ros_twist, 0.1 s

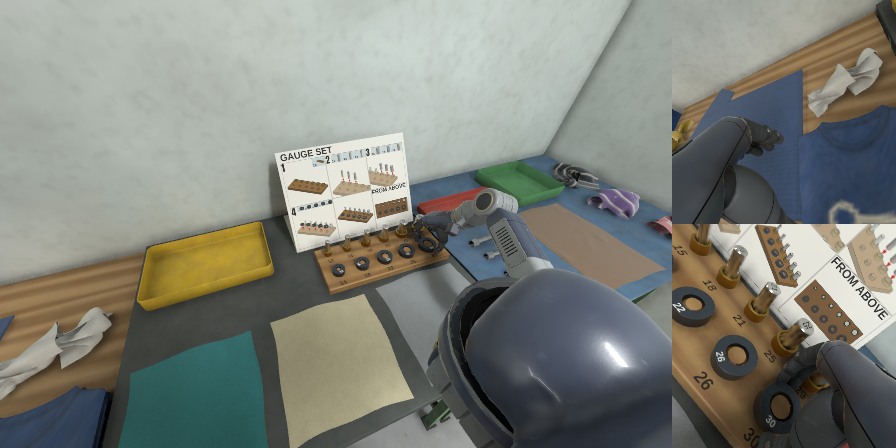R 398 -586 37, 1 0 -100, 100 6 1, 52, tips 15 13 124, 23 80 125, 6 80 126, -10 43 56, -22 42 51. L 371 441 223, 0 0 -100, -98 -21 0, 96, tips 15 12 123, 21 -106 124, 4 -106 125, -13 -107 122, -28 -104 102. Base. Head -34 41. Camera 101 -48 600, 62 -42 -66, -56 -83 0

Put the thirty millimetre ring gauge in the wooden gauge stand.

right_twist: {linear: {x: 0.000, y: 0.000, z: 0.000}, angular: {x: 0.00, y: 0.00, z: 0.00}}
right_gripper: {position: 0.062}
right_thumb: {thumb_x: 0.000, thumb_y: 0.000, thumb_z: 0.000}
right_index: {index_x: 0.000, index_y: 0.000, index_z: 0.000}
right_middle: {middle_x: 0.000, middle_y: 0.000, middle_z: 0.000}
right_ring: {ring_x: 0.000, ring_y: -0.001, ring_z: 0.017}
right_little: {little_x: 0.005, little_y: -0.006, little_z: 0.021}
left_twist: {linear: {x: 0.000, y: 0.000, z: 0.000}, angular: {x: 0.00, y: 0.00, z: 0.00}}
left_gripper: {position: 0.096}
left_thumb: {thumb_x: 0.000, thumb_y: 0.000, thumb_z: 0.000}
left_index: {index_x: 0.000, index_y: 0.000, index_z: 0.000}
left_middle: {middle_x: 0.000, middle_y: 0.000, middle_z: 0.000}
left_ring: {ring_x: 0.000, ring_y: 0.000, ring_z: 0.000}
left_little: {little_x: 0.000, little_y: 0.000, little_z: 0.000}
cmd_vel: {linear: {x: 0.000, y: 0.000}, angular: {z: 0.00}}
head: {pan: 0.00, tilt: 0.00}
